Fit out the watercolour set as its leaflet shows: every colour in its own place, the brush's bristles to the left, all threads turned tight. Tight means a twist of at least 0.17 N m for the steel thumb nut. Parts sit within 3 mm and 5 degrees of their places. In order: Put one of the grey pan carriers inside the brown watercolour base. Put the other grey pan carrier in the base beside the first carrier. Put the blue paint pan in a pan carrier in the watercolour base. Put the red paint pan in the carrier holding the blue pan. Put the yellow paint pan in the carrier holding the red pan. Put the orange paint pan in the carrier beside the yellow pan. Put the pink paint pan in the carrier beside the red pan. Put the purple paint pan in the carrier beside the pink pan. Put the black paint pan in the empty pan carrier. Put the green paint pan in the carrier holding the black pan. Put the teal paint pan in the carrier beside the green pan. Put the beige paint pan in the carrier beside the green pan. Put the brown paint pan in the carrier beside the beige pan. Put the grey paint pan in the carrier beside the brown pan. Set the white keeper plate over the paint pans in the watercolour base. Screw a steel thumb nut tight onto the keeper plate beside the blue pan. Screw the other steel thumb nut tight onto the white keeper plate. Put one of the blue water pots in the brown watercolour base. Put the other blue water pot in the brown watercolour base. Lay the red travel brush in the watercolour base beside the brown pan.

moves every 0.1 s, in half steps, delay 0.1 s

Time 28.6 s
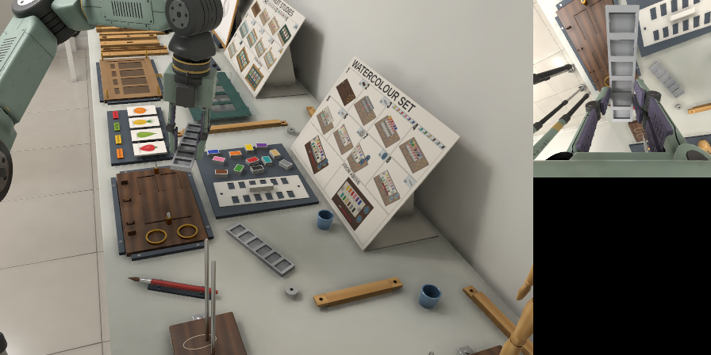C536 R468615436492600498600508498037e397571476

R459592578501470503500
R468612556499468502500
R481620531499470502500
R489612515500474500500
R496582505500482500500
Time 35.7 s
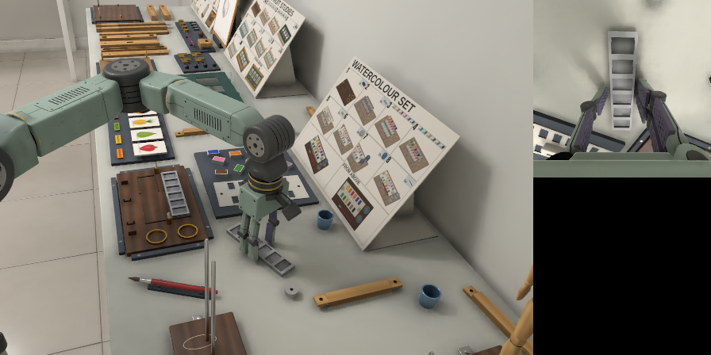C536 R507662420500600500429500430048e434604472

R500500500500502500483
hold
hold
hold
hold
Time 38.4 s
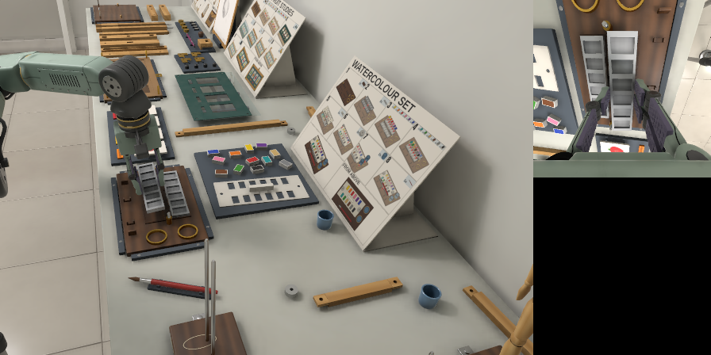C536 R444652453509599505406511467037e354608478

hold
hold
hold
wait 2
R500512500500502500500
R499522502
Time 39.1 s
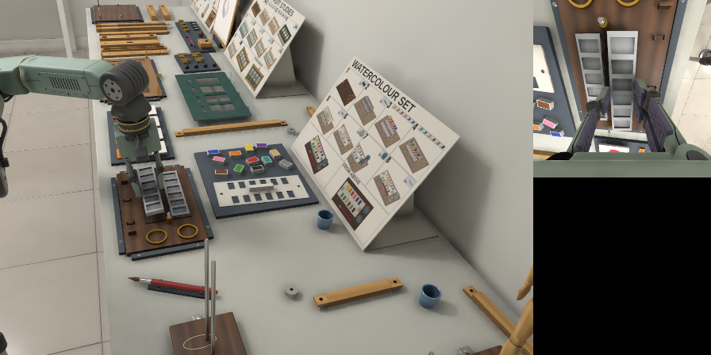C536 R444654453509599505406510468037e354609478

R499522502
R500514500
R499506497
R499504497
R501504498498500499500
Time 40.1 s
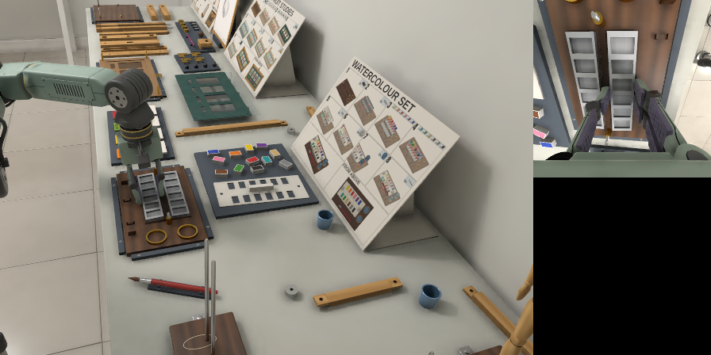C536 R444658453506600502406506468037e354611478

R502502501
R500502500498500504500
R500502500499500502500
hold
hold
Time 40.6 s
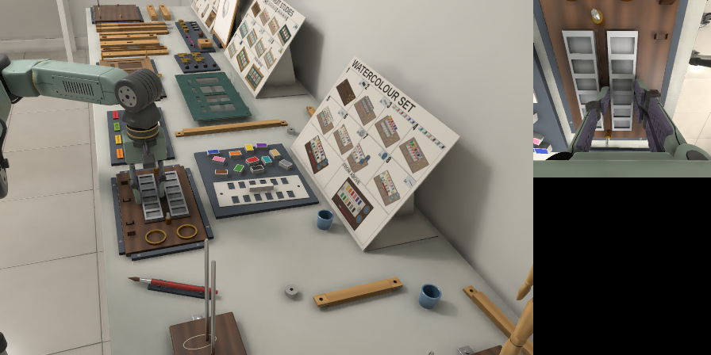C536 R444659453500600500405500468037e358610479

R500500500500500500510
R500500500500500500504
hold
hold
R500490500
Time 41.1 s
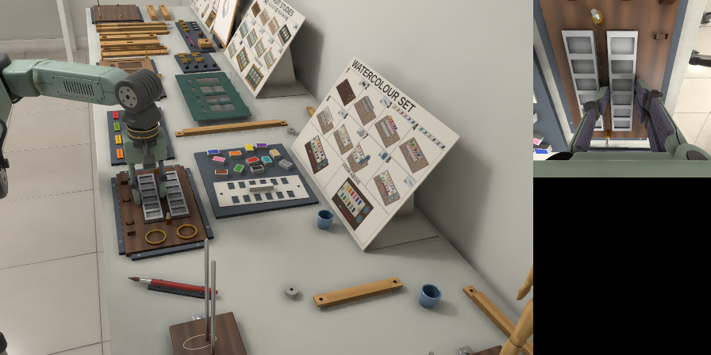C536 R444659453500600500405500468041e359609480

R500472500
R508456512e503444499
R520454530e511438500
R536462559e522460505
R553480585498498499500
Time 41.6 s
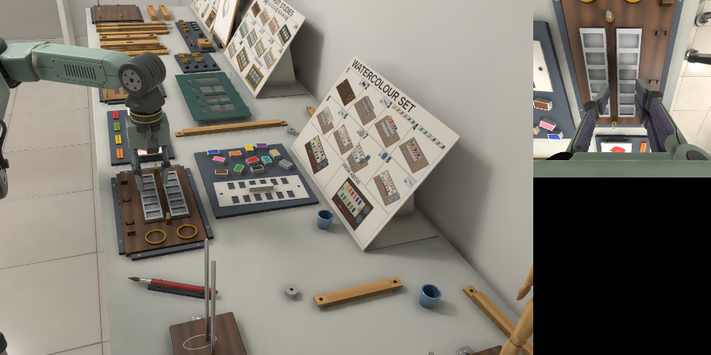C536 R447650457500600500405500468041e359601480

R563494602500498500494
R565502608
R565502610503498499500
R565502608
R562502604503498499500
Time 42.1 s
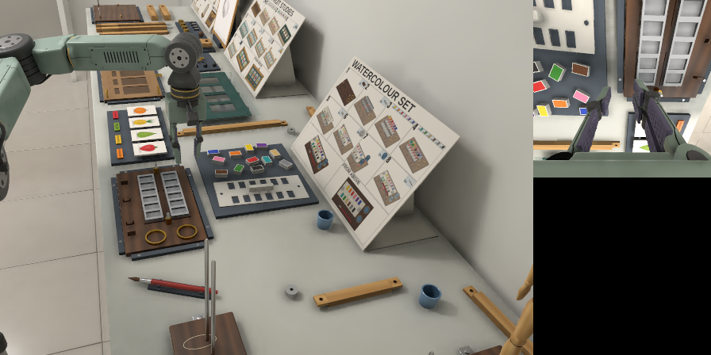C536 R463649483500600499406500466035e372599483

R559508596
R547516578503498499500
R528522547
R512520522
hold
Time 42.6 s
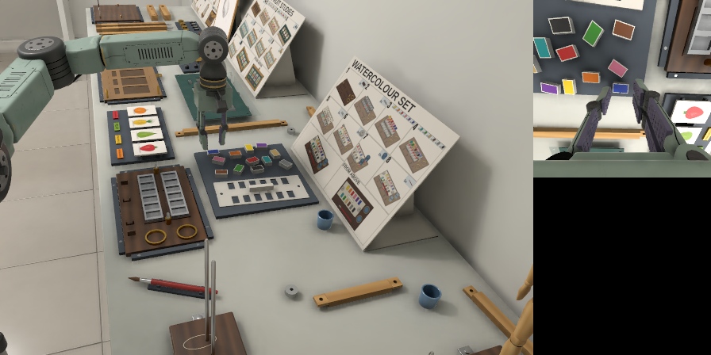C536 R475652502500600499406499465035e387600484

hold
hold
R500500500
hold
hold
R499514502500508500500
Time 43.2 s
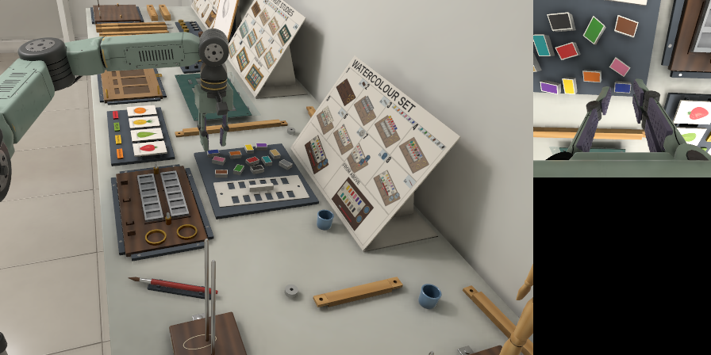C536 R475653503500600500406500465035e387601484

R497526503500514500500
R497530503500512500500
R500524500
R501514498
R500506500
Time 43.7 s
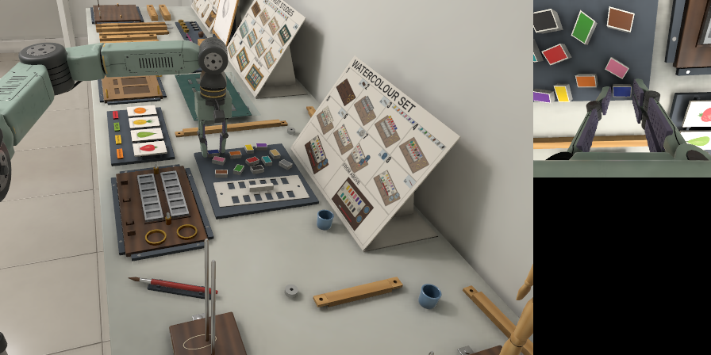C536 R475658503500600500404500472035e387604484

hold
hold
R500500500500500500489
hold
hold
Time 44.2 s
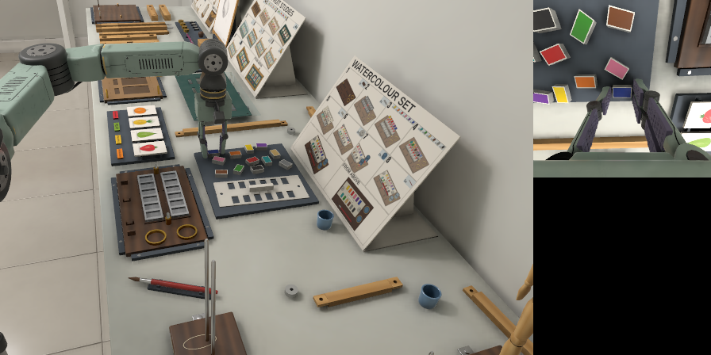C536 R475659503500600500404500472033e387604484

hold
hold
R500502500500500500494
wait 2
R500486500
R501470498500496500500
R499456491500474500500
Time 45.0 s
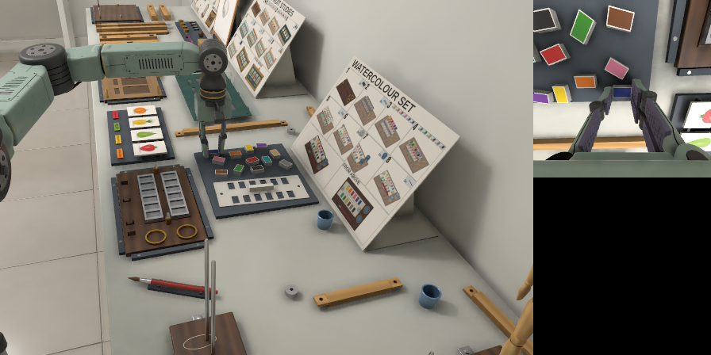C536 R475658503500600500404500472029e387604484

R497452481503448499500
R492460462504424500500
R491472444504408500500
R488486434506402500500e488482497
R487494432506402500500
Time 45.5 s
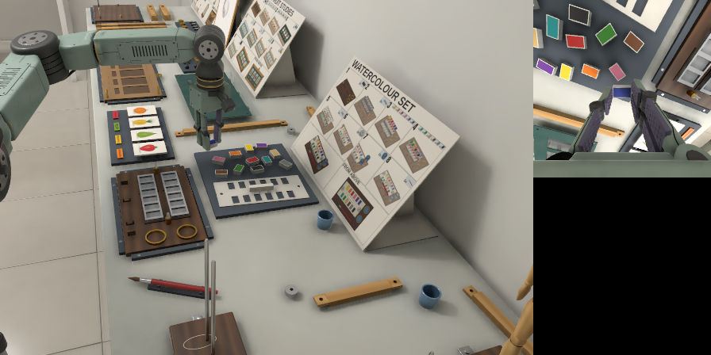C536 R474648496500600504430503429029e384597484

R486500429506400502500
R486500429503398503500
R486500429502400505500
R486500429502400505500
R486500431502400505500
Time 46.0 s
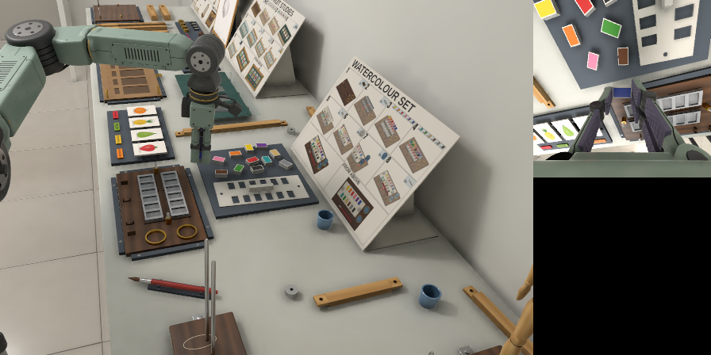C536 R470647477493600506512507401029e384591483

R486500429501398507500
R486500429499400508500
R488500430498402506500
R487500427498398506500
R488502430497400507500
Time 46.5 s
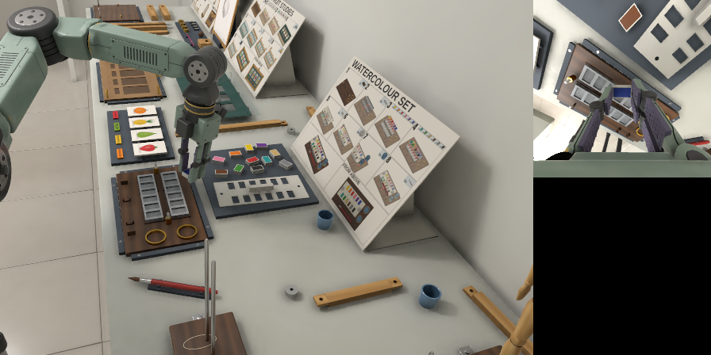C536 R466647459485599497585511448029e387584481

R487510432495402507500
R490516442494414504500
R493522460495434502500e483500499
R498522480497460501500e488508502
R499516491
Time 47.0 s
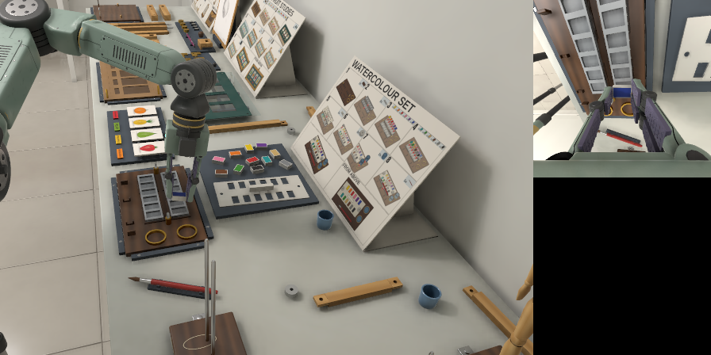C536 R463650443488598484596515522029e385579480

R499506497498494499500
hold
R500500500500500500500
hold
hold
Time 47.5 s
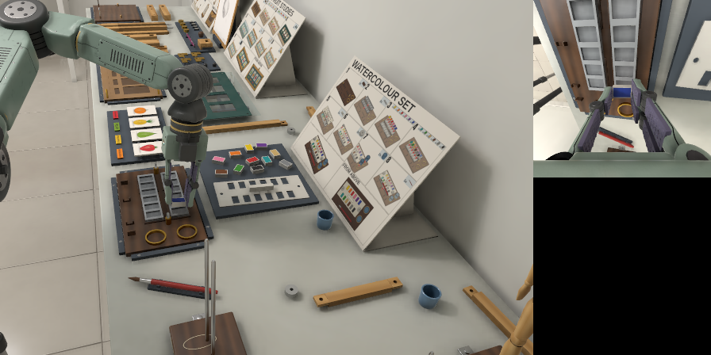C536 R463652442490598482594516530029e384581480

hold
R500508500
R500516500
R503516499
R502512501
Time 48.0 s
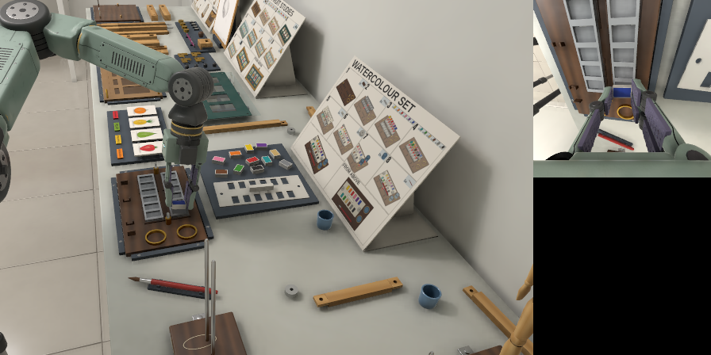C536 R463654442489598482594516530029e384581480

R500506500505498498500
R500504500511498494500
R499502497517500490500
R499504497522500490500e494492498
R499504497519498491500e500504500
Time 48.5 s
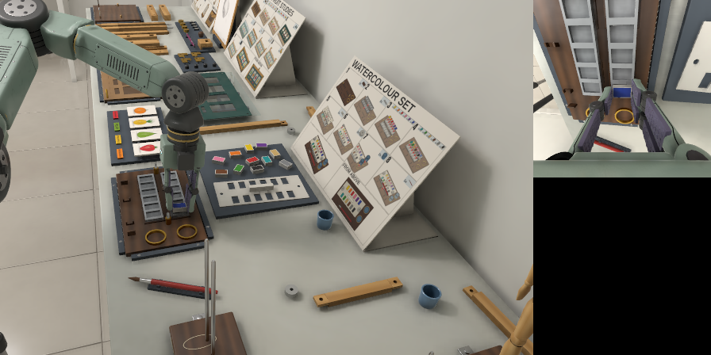C536 R463656442494599491595508531029e384579480

R499504497513498495500e500514504
R499504497509500495500
R499504497504500495500
R498504499
hold
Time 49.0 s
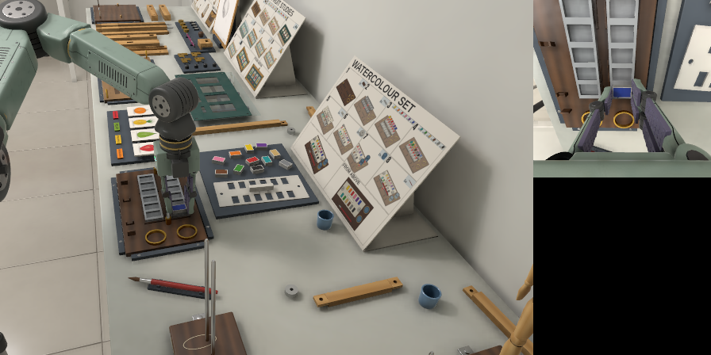C536 R463657441500600500595500533029e383580480

hold
R500500500500500500510
R500500500500500500506
hold
hold
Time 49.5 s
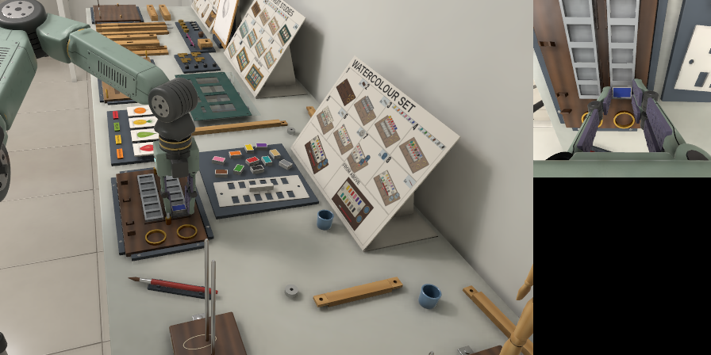C536 R463657441500600500594500533035e382581480

R500498500
R500482500
R503464503500504500500
R515458521500516500500
R529466545500530500500
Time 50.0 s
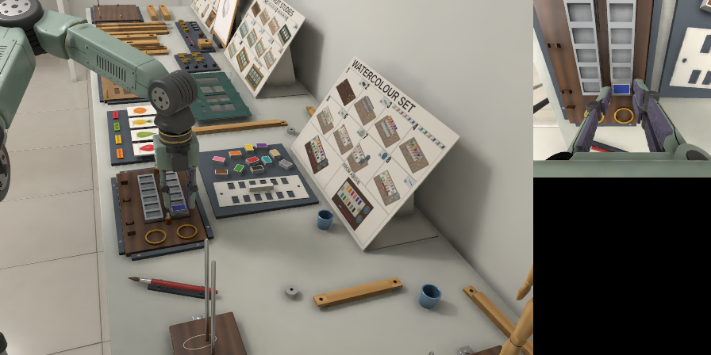C536 R463652442500600500595500531035e382579479

R547482570500546500500
R559494586500556500489
R563502594500562500500
R564502594503562499500
R564502594503564499500
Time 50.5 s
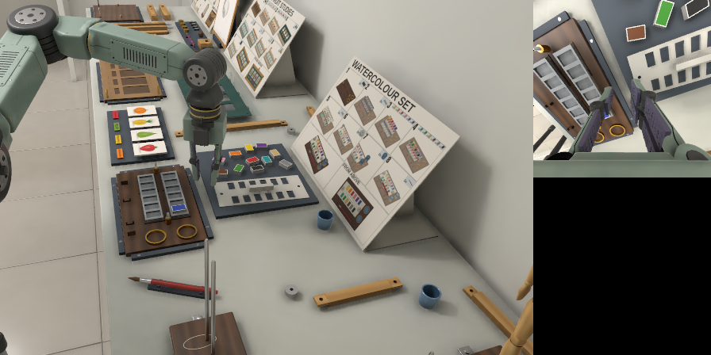C536 R477649462500600499599500485025e387584481

R564500594503564499500
R564500596503564499500
R565502594501562498500
R561506588501558498500
R555512580503552499500
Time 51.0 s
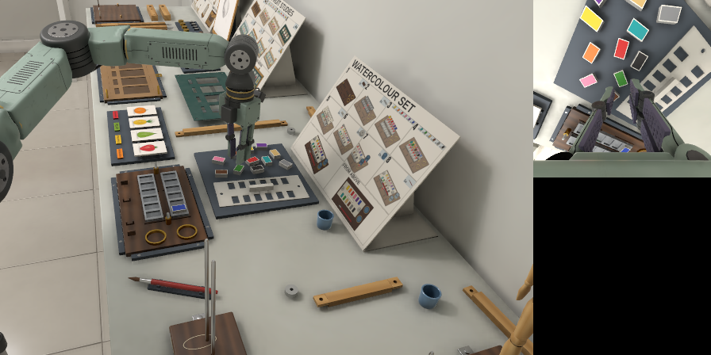C536 R493649486500600499576499435024e402591482

R538518555503538499500
R522522531503522499500
R510516513503510499500
hold
hold
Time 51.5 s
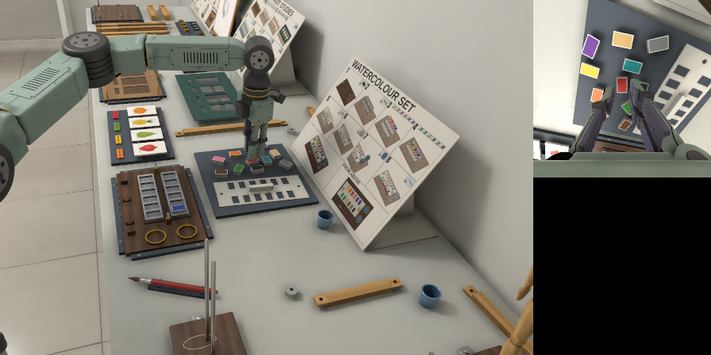C536 R501653496499600499558500418024e412595480

hold
hold
R500512500
R500524500
R500528500
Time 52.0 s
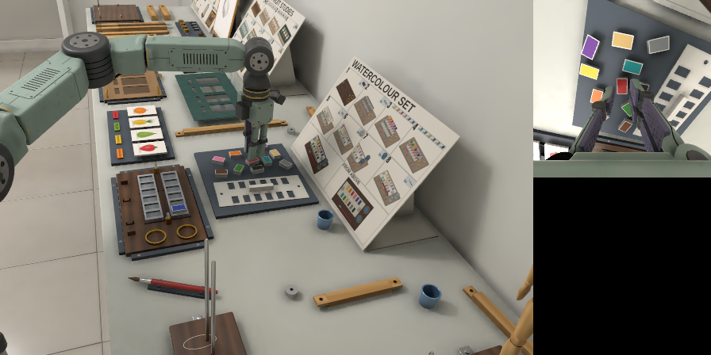C536 R501654496500600500558500419024e412595480

R500522500
R500514500
R500508500
hold
hold
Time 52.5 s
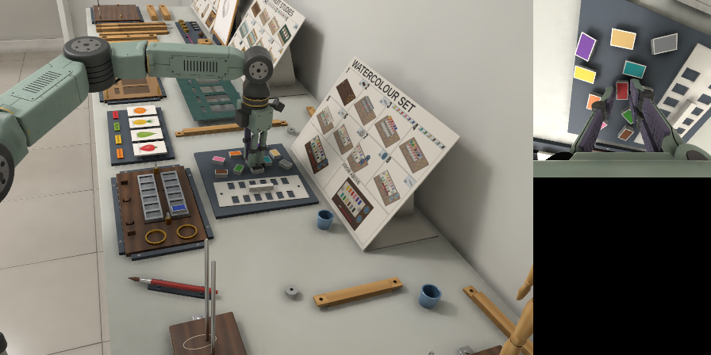C536 R501659496500600500558500419024e412598481

R500500500501500498490
hold
hold
hold
hold
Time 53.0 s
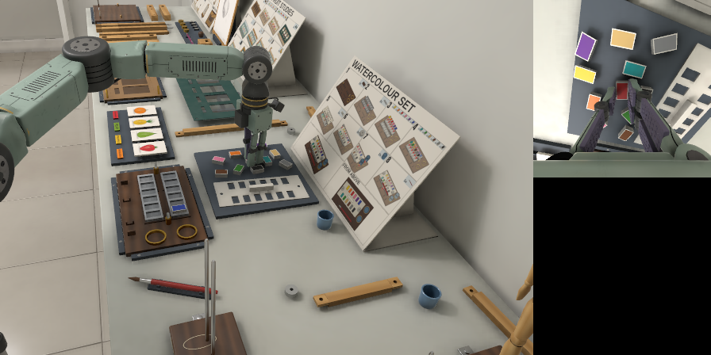C536 R501659496501600500558500419018e411598481

R500502500500500500494
hold
hold
R500486500
R499470497500502500500
R486450487502506501500
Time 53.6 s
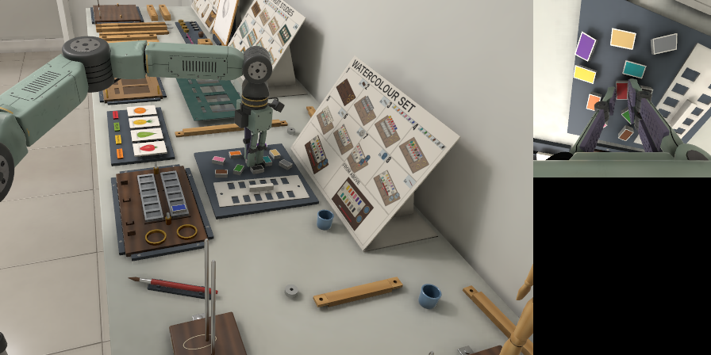C536 R501658496501600500558500419018e411597481

R468442473506508500500
R438456450510512498500e427470508
R414476431510516498500e398478509
R400492419510518498500e389486506
R401498420510518498500
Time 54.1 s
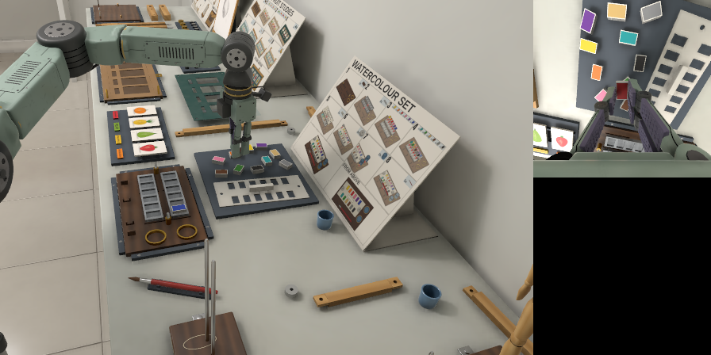C536 R489647486503600507550505414018e397590482

R400502419510518498500
R400502417508518497500
R405508421508516497500
R416516432508514497500
R444524453505510498500
